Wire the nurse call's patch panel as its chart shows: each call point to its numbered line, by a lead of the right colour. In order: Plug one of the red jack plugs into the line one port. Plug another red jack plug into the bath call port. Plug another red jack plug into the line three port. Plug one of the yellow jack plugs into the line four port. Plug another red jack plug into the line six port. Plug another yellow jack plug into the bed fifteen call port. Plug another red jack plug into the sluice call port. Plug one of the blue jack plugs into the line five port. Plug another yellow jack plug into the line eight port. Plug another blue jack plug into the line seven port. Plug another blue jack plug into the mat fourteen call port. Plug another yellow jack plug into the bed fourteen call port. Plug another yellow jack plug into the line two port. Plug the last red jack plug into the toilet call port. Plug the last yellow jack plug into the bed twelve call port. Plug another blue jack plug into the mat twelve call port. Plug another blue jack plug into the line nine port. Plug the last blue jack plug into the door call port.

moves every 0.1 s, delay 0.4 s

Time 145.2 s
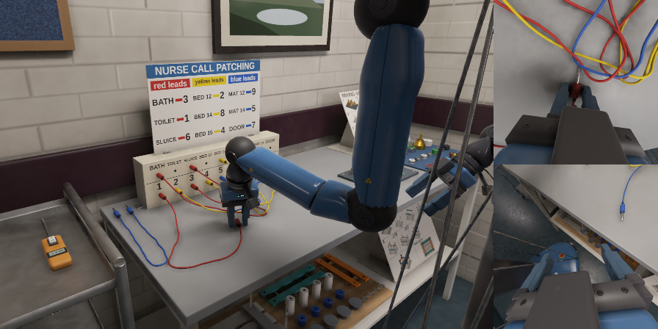C521 R606599451432573503505500600094e667577375 L490622462495597523598500522029e558579405

hold
L500498499
L501493495
L502482491
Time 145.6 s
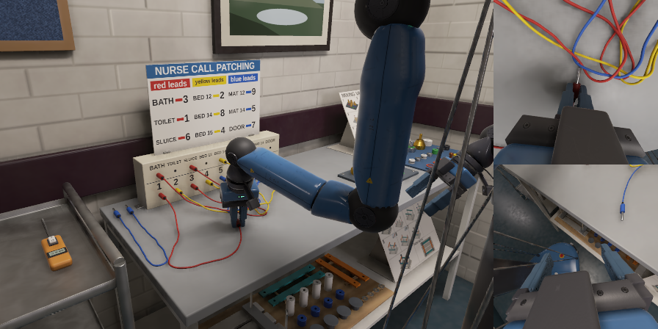C521 R606599451432573503505500600094e667577375 L491622462495597523598500522013e559579404

L503468488500499500500
L500460491500497500500
L493461500500495500500
L481466512499491499500
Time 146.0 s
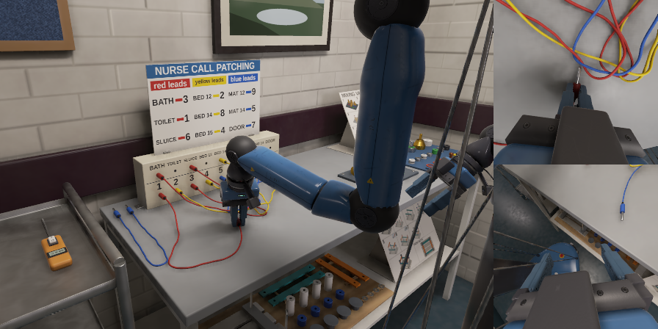C521 R606599451432573503505500600094e667577375 L491620461495597523598500522013e559579404

L466473525499487499500
L455479534500484500500
L450484538500483500500
L448487538500483500500
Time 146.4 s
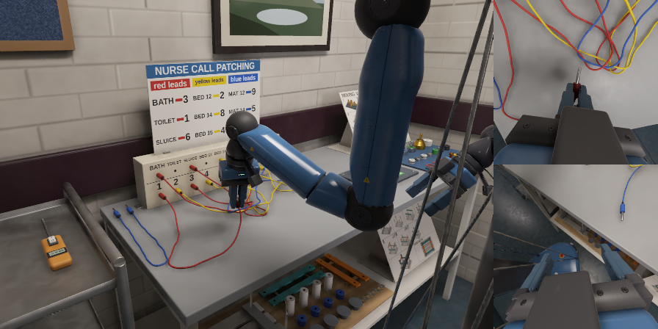C521 R606599451432573503505500600094e667577375 L489603459493597523596500528013e557579406

L450490537501485501500
L456495533501489501500
L464502527
L475508518
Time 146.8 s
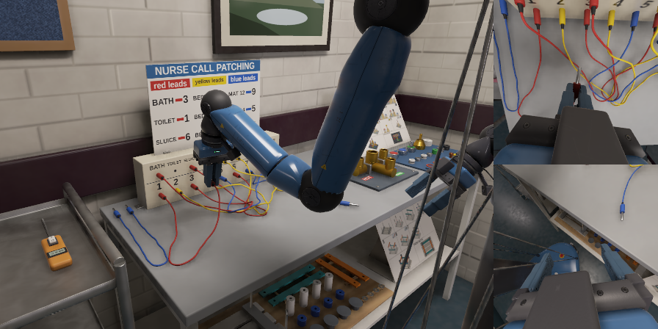C521 R606599451432573503505500600094e667577375 L469595474489597520586500550013e537576420

L488512509
L497511502500499501500
hold
hold
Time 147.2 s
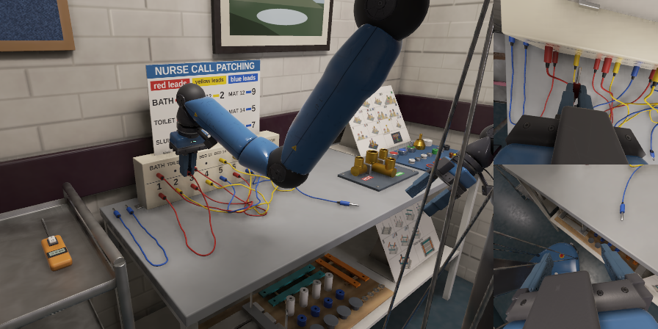C521 R606599451432573503505500600094e667577375 L451594487486597519579499561013e520568432

hold
hold
L499500502501501500500
L497500504
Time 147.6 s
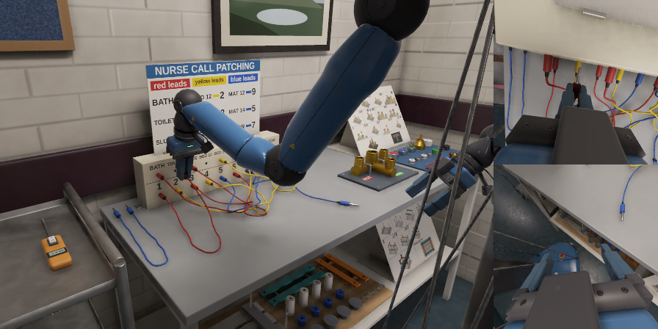C521 R606599451432573503505500600094e667577375 L450597488485597518578500562013e519567433

L496499505
L496499506
L495500507
L494500508
L493500509
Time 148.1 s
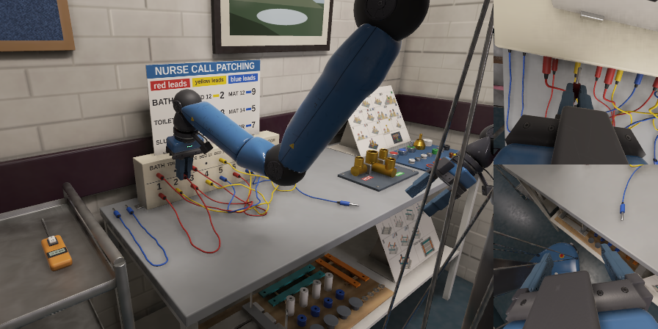C521 R606599451432573503505500600094e667577375 L449598489485597519579500561013e519566433

L492500511
L491500512
L491500512
L490501514
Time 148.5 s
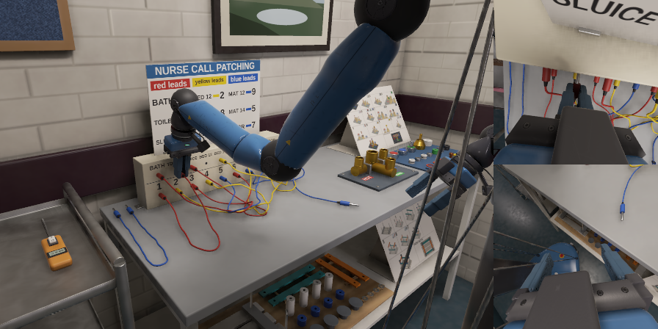C521 R606599451432573503505500600094e667577375 L447597492485597519579500561013e516565436

L491501512
L493500509
hold
hold
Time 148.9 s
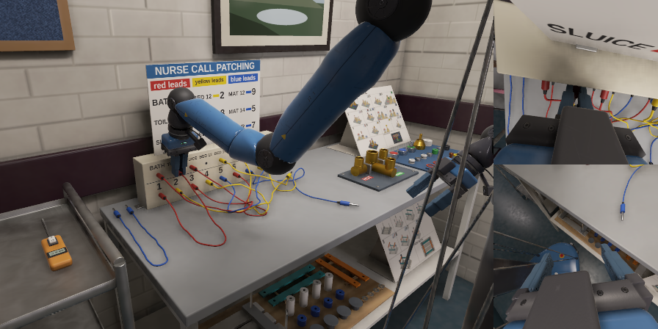C521 R606599450432573504505500600094e667577375 L444597495486597518579500561013e513562439

hold
L497501504
L500501500502500502514
L501501500
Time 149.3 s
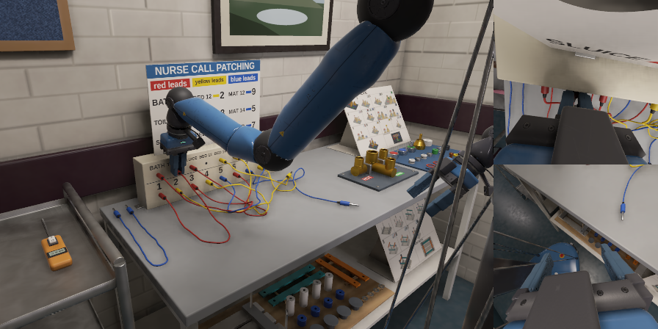C521 R606599450432573504505500600094e667577375 L443597496487597518579500562013e512560440

L501500500
hold
hold
hold
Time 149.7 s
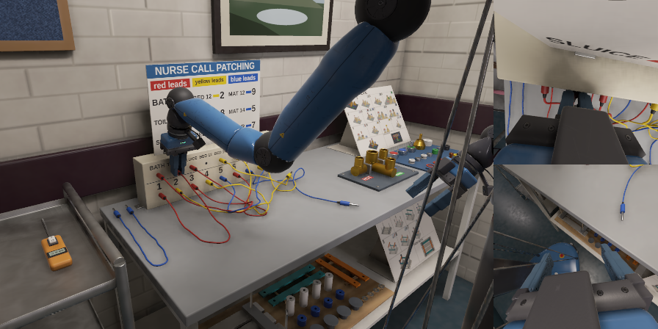C521 R606599451432573503505500600094e667577375 L443597496485597519579500562013e513561439

L500499499
L503495495
L507490490
L509486487
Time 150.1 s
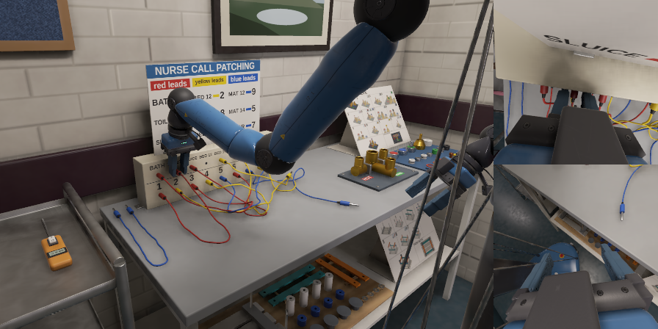C521 R606599451432573503505500600094e667577375 L444597497485597519579500561027e514562439

L508485485501500501497
L502490479504500503500
L496498471508500505500
L492504465512500509500
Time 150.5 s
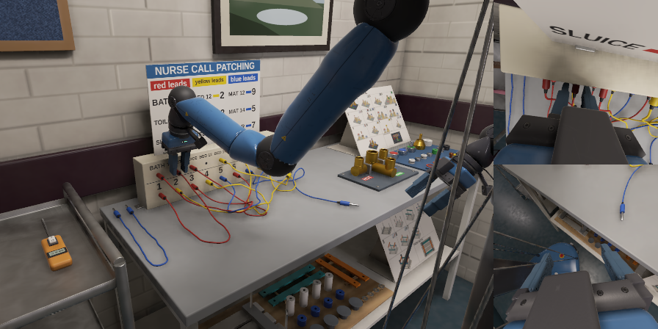C521 R606599451432573503505500600094e667577375 L445595494485597520579500561027e515563437

L492508464514500511500
L495515474514500511500
L498523487512500510500
L499533496509500507500
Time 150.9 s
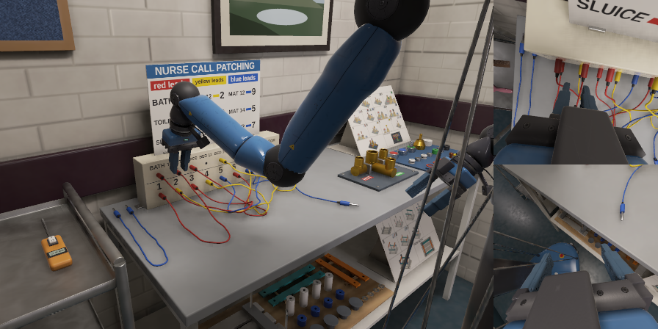C521 R606599451432573503505500600094e667577375 L446591485481595526579499561024e519568430

L500538499505500504500
L500530500502500502500
L500518500
L501508499
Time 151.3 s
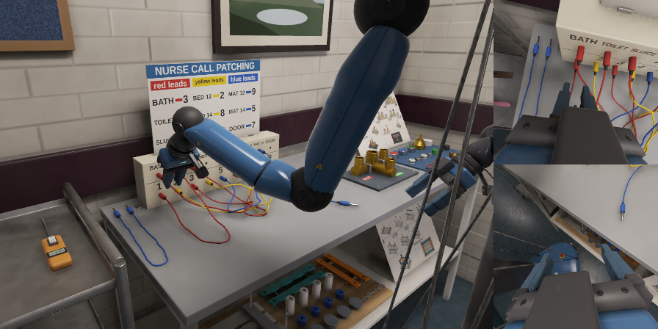C521 R606599451432573503505500600094e667577375 L444598474466583544579500561024e532575417

L501502500
hold
hold
L495501505
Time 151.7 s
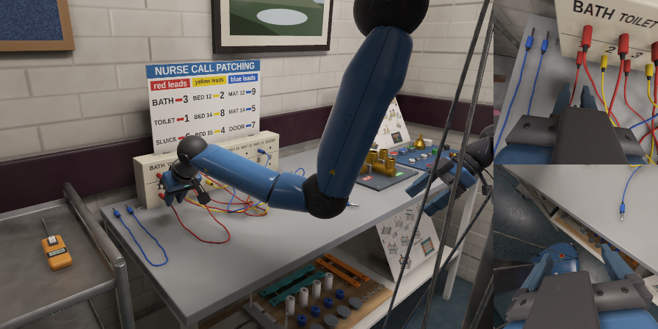C521 R606599451432573503505500600094e667577375 L444610473463580548579500561024e538577414

L491502511
L487503516
L485504519500499501500
L485504519
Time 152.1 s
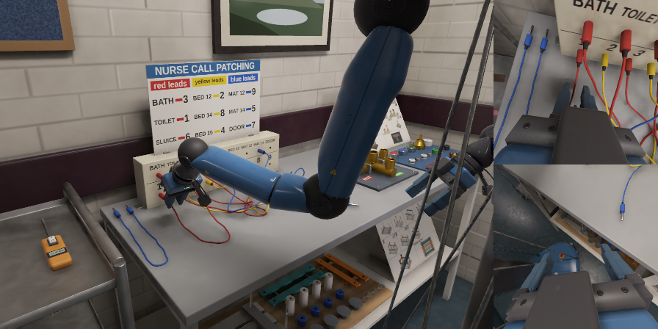C521 R606599451432573503505500600094e667577375 L444611474463580548579500561024e538577414

L486503518
L489502514
L492502509
L496501505
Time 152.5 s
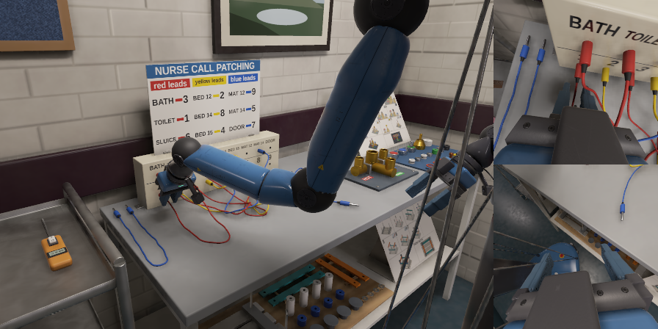C521 R606599451432573503505500600094e667577375 L438613481462580548579500562024e532575418

hold
hold
L500500500500500500477
hold
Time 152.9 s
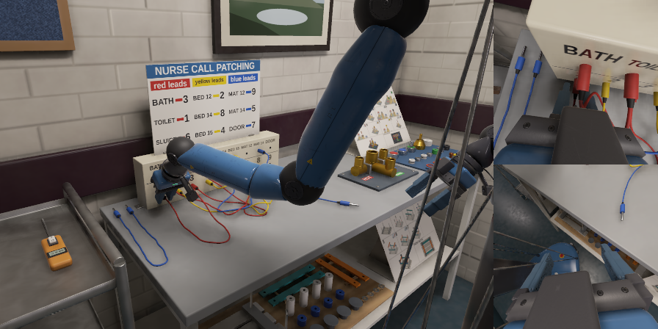C521 R606599451432573503505500600094e667577375 L433614486462580548579500562024e526573421

hold
hold
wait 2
L499499501
L497499504
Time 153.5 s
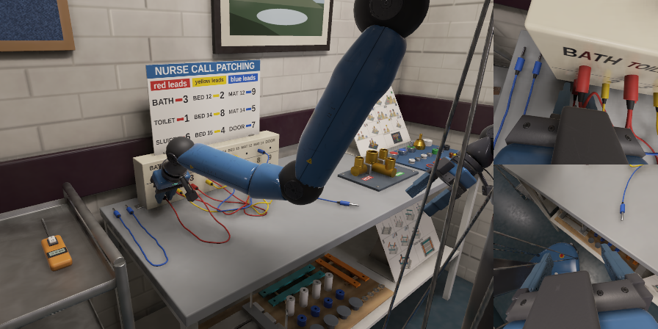C521 R606599451432573503505500600094e667577375 L433614486462579548579500562015e526572422

L495499506
L493500509
L492500510
hold
L492500509
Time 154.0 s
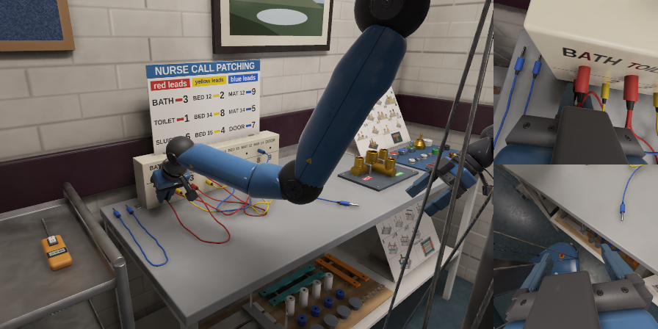C521 R606599451432573503505500600094e667577375 L433614487463580547579500562013e526572422

hold
hold
L496500504
L499500500501500501514
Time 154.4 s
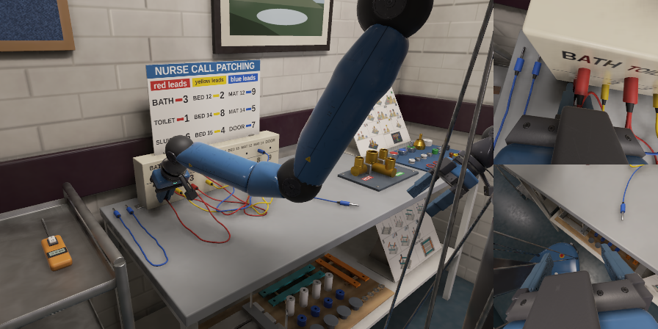C521 R606599450432573504505500600094e667577375 L433614487463580547579500562013e525572423

L500500499
hold
hold
L502498499
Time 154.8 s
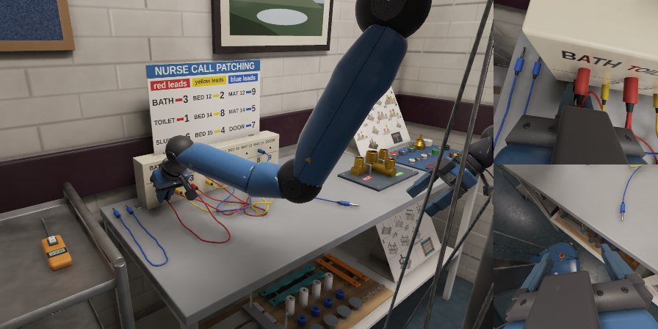C521 R606599451432573504505500600094e667577375 L433614487463580547579500562013e525572423

L505496494
L510493488
L516489480
L519485475
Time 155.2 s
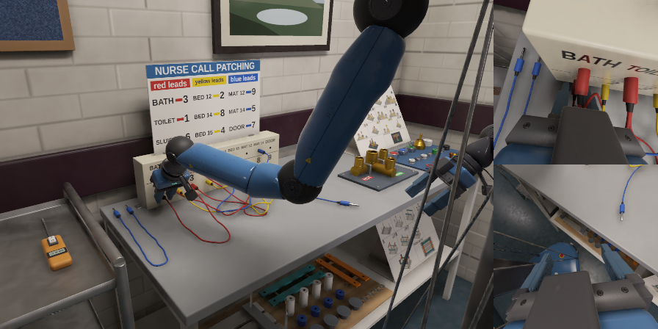C521 R606599451432573503505500600094e667577375 L433614487463580547579500562027e526572422

L513483483
L505481494
L501472499
L502464500500501500503
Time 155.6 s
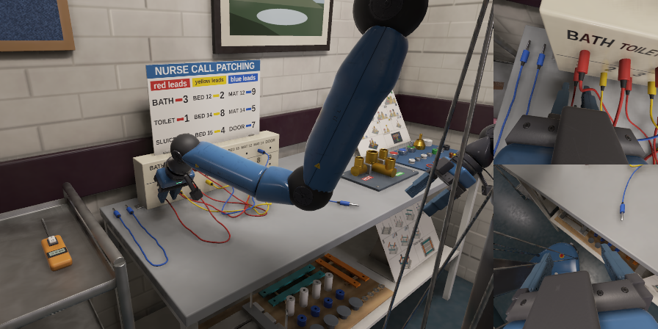C521 R606599451432573503505500600094e667577375 L438610480462580547579500562027e531574419

L509466506500502499500
L518474514499504499500
L532485525497507498500
L543494534496511497500
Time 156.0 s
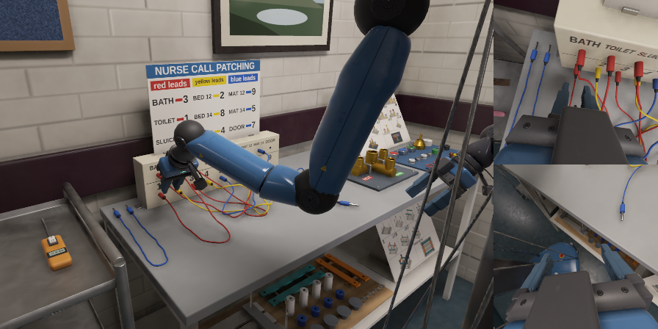C521 R606599451432573503505500600094e667577375 L441599477462580548579500562027e533575417

L550499540495515497500
L553500542494518497500
L553501542493520497500
L554501541493521497500
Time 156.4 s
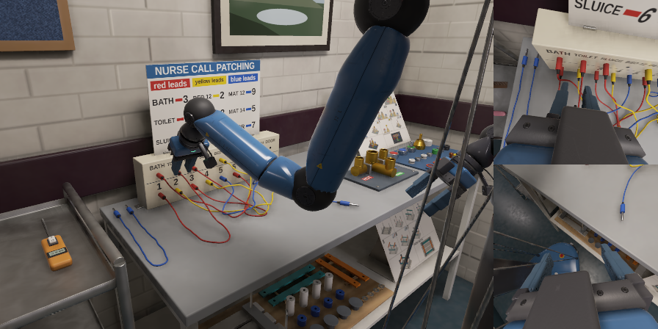C521 R606599451432573503505500600094e667577375 L452589485468582548584500555030e532575419

L554501542493521497500
L554501542492521498500
L554501542492521499500
L554501541493520499500
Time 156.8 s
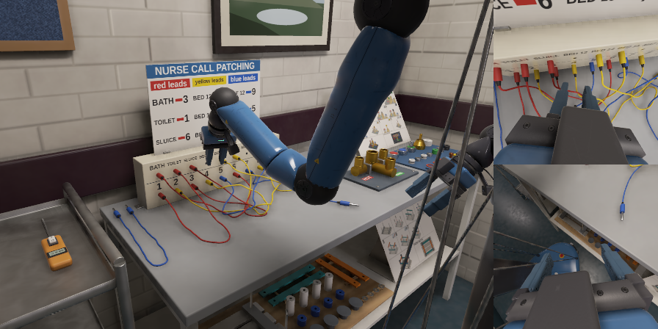C521 R606599451432573503505500600094e667577375 L475590503484587546595501530030e535574425

L555501541493520500500
L555501540492520501500
L553502540493518501500
L550507538495516501500
